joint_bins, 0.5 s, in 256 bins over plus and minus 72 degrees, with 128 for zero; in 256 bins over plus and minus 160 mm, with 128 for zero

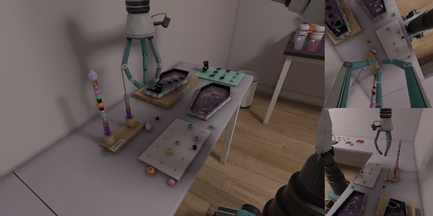R joints 106 23 -88 111 102 -92 -34, 515 28 220, 0 0 -100, -55 84 0, 22, tips 0 -17 199, 15 9 199, -15 8 199. Torso joints 293. Camera 167 430 492, 47 -67 -57, -83 -56 -3

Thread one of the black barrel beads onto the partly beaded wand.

117 133 119 158 111 137 126 33 128 128 128 128 128 128 128 128 128 128
